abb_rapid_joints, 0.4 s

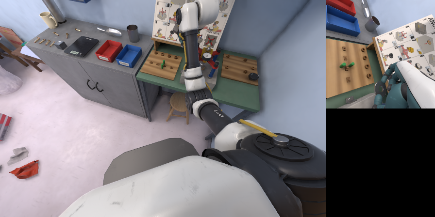R joints 48 11 95 7 -101 -12, 603 -312 1000, 3 -17 -98, 99 13 1, 16, tips 17 25 106, 18 67 108, 6 44 67, -10 42 59, -22 41 54. Torso joints 304. Base. Camera 89 -24 1384, 44 -16 -89, -30 -95 2
MoveAbsJ [48.2,10.7,95.4,7.4,-101.1,-11.9], vmax, fine, tool0;
g_MoveTo 16.0;
Set_thumb [17.1,24.6,106.5];
Set_index [17.7,66.9,107.9];
Set_middle [6.2,44.4,66.7];
Set_ring [-9.9,41.7,59.1];
Set_little [-21.6,40.7,53.8];
Set_torso [304.2];
Set_base [0.0,0.0,0.0];

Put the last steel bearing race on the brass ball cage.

MoveAbsJ [42.1,34.6,106.6,33.0,-103.8,-4.1], vmax, fine, tool0;
g_MoveTo 12.2;
Set_thumb [16.9,26.2,105.4];
Set_index [18.2,62.8,106.7];
Set_middle [6.2,44.5,66.7];
Set_ring [-10.4,41.3,59.0];
Set_little [-20.8,39.9,54.5];
Set_base [-0.2,0.0,0.0];
